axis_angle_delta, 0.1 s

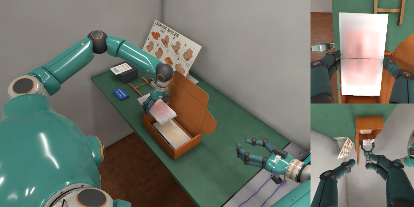R 587 -297 240, -1 94 -34, -100 -1 0, 32, tips 0 -25 146, 12 24 147, -12 24 147. L 529 129 111, 0 21 -98, 100 -2 0, 90, tips 0 54 146, 12 -53 147, -12 -53 147. Base. Camera 84 -443 840, 43 57 -70, 81 -59 2

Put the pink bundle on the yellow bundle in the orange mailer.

right position: 0.0 0.0 0.0; rotation: 0.93 0.18 -0.33 0.1; thumb: 0.0 0.0 0.0; index: 0.0 0.0 0.0; middle: 0.0 0.0 0.0
left position: 0.4 -5.3 -0.1; rotation: -0.12 -0.37 0.92 1.4; gripper: 7.5; thumb: 0.0 -1.8 -0.1; index: 0.0 1.3 0.0; middle: 0.0 1.3 0.0
base: 0.0 0.0 0.0
